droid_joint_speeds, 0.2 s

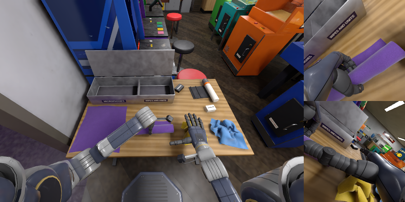R joints -17 -43 7 125 -18 -23 26, 354 -195 55, 41 1 -91, 91 1 41, 96, tips 123 7 36, 26 141 100, 4 150 106, -18 145 97, -39 123 85. L joints 17 25 -68 99 5 -94 54, 398 10 29, -24 0 -97, -97 -1 24, 42, tips 16 -12 125, 21 -70 126, 4 -70 125, -13 -68 122, -28 -66 110. Torso joints 605. Base. Head 0 52. Camera 107 0 659, 61 0 -79, 0 -100 0

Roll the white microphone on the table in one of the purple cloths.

[0.00, 0.00, 0.00, 0.00, 0.00, 0.00, 0.00, 0.00, 0.000, 0.000, 0.000, 0.000, 0.000, 0.000, 0.000, 0.000, 0.000, 0.000, 0.000, 0.000, 0.000, 0.000, 0.000, 0.00, 0.00, 0.00, 0.00, 0.00, 0.00, 0.00, 0.41, -0.006, 0.104, 0.010, 0.000, -0.107, 0.005, 0.000, -0.082, 0.010, 0.005, -0.063, 0.000, 0.000, -0.091, -0.003, 0.000, 0.000, 0.000, 0.00, 0.00, 0.00]
